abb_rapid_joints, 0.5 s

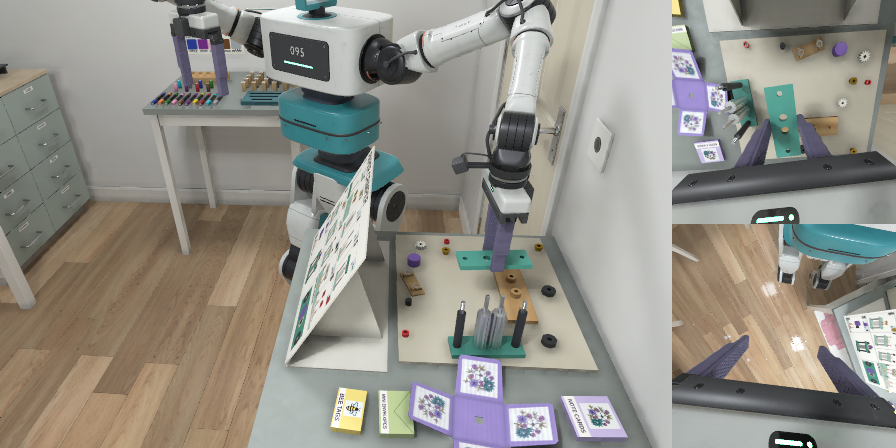R joints 128 34 -92 107 -54 99 -105, 355 -116 1167, 0 0 -100, 0 100 0, 128. L joints 12 119 -46 93 -59 62 -70, 275 626 948, -1 -1 -100, -76 -65 2, 48. Torso joints 380. Base. Camera 1054 912 1539, -63 -56 -55, -65 76 -3
T_ROB_R: MoveAbsJ [127.7,34.0,-92.0,106.8,-54.4,98.7,-104.9], vmax, fine, tool0;
T_ROB_R: g_MoveTo 128.0;
T_ROB_L: MoveAbsJ [12.4,119.4,-45.8,93.0,-58.6,61.8,-70.1], vmax, fine, tool0;
T_ROB_L: g_MoveTo 47.9;
Set_torso [379.7];
Set_base [0.0,0.0,0.0];

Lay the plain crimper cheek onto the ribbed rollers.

T_ROB_R: MoveAbsJ [127.8,34.1,-92.0,106.8,-54.3,98.8,-104.9], vmax, fine, tool0;
T_ROB_L: MoveAbsJ [-5.4,111.6,-19.2,76.1,-61.8,72.9,-71.0], vmax, fine, tool0;
T_ROB_L: g_MoveTo 41.2;
